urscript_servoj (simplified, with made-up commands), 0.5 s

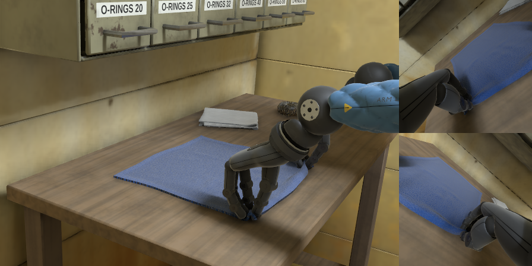R joints -21 20 -9 121 -19 -77 66, 312 -337 846, 1 0 -100, 70 -71 1, 0, tips 18 42 120, 24 58 124, 6 58 123, -13 56 121. L joints 51 -11 -78 44 37 -38 17, 506 -148 849, 1 -1 -100, -70 72 -1, 1, tips 17 -35 125, 24 -52 125, 6 -52 125, -13 -48 121. Torso joints 495. Camera 791 574 1222, -24 -92 -31, -97 24 5
right: servoj([-0.3739, 0.3489, -0.1568, 2.1079, -0.3330, -1.3479, 1.1497])
right: rq_move(255)
right: set_thumb([0.018, 0.042, 0.120])
right: set_index([0.024, 0.058, 0.124])
right: set_middle([0.006, 0.058, 0.123])
right: set_ring([-0.013, 0.056, 0.121])
left: servoj([0.8853, -0.1842, -1.3628, 0.7751, 0.6529, -0.6602, 0.2980])
left: rq_move(253)
left: set_thumb([0.017, -0.035, 0.125])
left: set_index([0.024, -0.052, 0.125])
left: set_middle([0.006, -0.052, 0.125])
left: set_ring([-0.013, -0.048, 0.121])
set_torso([0.495])

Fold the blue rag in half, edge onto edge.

right: servoj([-0.3614, 0.3574, -0.1553, 2.1442, -0.2685, -1.4034, 1.1026])
right: set_thumb([0.020, 0.060, 0.112])
right: set_index([0.023, 0.045, 0.119])
right: set_middle([0.006, 0.053, 0.121])
right: set_ring([-0.013, 0.055, 0.121])
left: servoj([0.8788, -0.0980, -1.3753, 0.9392, 0.5927, -0.7397, 0.4057])
left: rq_move(255)
left: set_thumb([0.021, -0.071, 0.109])
left: set_index([0.022, -0.032, 0.116])
left: set_middle([0.006, -0.042, 0.120])
left: set_ring([-0.012, -0.048, 0.121])
set_torso([0.493])
